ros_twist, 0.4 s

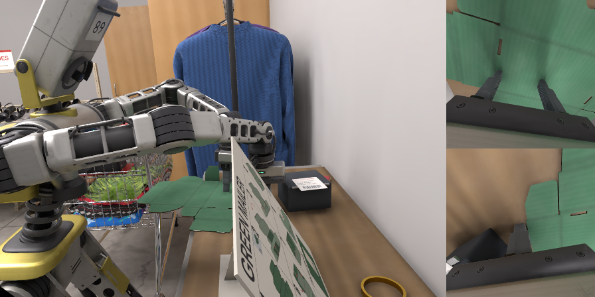R 551 25 25, 8 -2 -100, -96 28 -8, 0. L 452 207 27, -8 3 -100, -25 -97 -1, 70. Base. Camera 431 -794 423, 1 96 -27, 100 -3 -7

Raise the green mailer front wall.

right_twist: {linear: {x: -0.020, y: 0.006, z: 0.020}, angular: {x: 0.00, y: 0.00, z: 0.00}}
right_gripper: {position: 0.000}
left_twist: {linear: {x: 0.000, y: 0.000, z: 0.000}, angular: {x: 0.00, y: 0.00, z: 0.00}}
left_gripper: {position: 0.070}
cmd_vel: {linear: {x: 0.000, y: 0.000}, angular: {z: 0.000}}
